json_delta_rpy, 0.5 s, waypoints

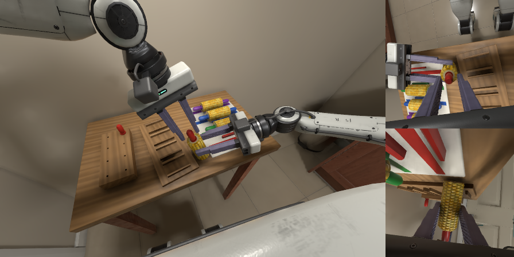R 372 -104 67, 15 93 -34, -99 16 0, 42. L 378 -72 139, -5 -33 -94, -11 94 -33, 34. Base. Head -16 49. Camera 146 -21 421, 64 -18 -75, -27 -96 0

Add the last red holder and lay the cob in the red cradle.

{"right": {"position": {"x": -0.1, "y": 0.1, "z": 0.4}, "rotation": {"roll": 0.1, "pitch": 0.0, "yaw": 0.0}, "grip": 0.31}, "left": {"position": {"x": 49.7, "y": 83.2, "z": 14.3}, "rotation": {"roll": 7.4, "pitch": -1.4, "yaw": 0.0}}}
